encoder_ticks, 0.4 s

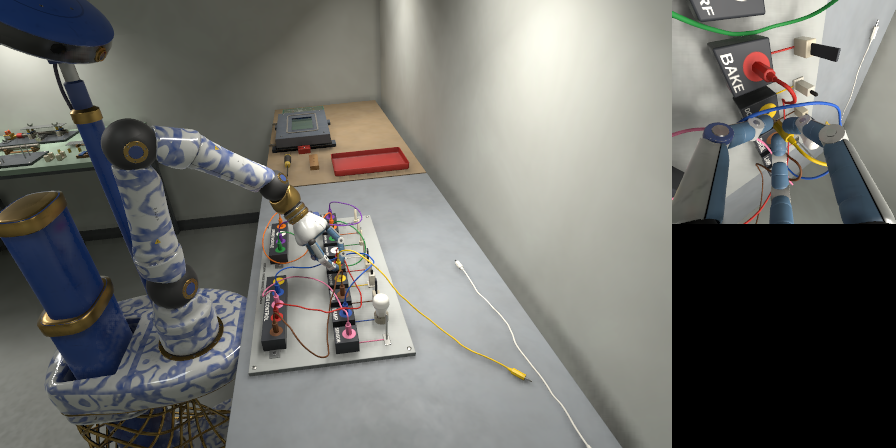R joints -62 -5 -33 133 -55 43 108, 446 59 93, 53 -30 -79, 59 -54 60, 14, tips 0 -23 146, 11 1 144, -12 -1 144. Torso joints 432. Base. Camera 413 -753 702, 4 85 -52, 99 -9 -7
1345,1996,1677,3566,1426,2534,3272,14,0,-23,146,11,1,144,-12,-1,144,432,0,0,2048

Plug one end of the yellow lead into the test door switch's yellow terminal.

1346,2005,1680,3574,1406,2526,3291,0,0,-23,147,-8,-3,134,8,-2,134,432,0,0,2048
